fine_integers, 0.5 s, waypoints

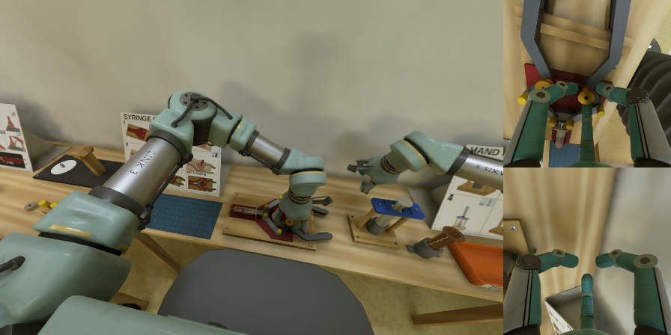R 572 -324 120, 44 -8 -89, 80 -42 43, 29, tips 0 -22 133, 19 11 132, -19 11 133. L 389 -65 59, 0 0 -100, -73 -69 0, 32, tips 0 24 146, 21 -12 146, -21 -12 147. Base. Camera 107 12 579, 70 12 -71, 17 -98 0
57212,-32402,11974,23602,14803,4872,2874,0,-2246,13283,1937,1094,13235,-1943,1114,13262,38933,-6452,5850,-28816,12446,46,3250,0,2420,14614,2085,-1242,14636,-2100,-1217,14661,0,0,0

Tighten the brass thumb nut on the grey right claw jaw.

57208,-32358,11989,23566,14830,4849,2914,0,-2311,13207,1944,1106,13228,-1889,1140,13229,38951,-6383,5813,-30975,-4996,9,3284,0,2367,14612,2120,-1255,14647,-2110,-1214,14669,1,-3,1
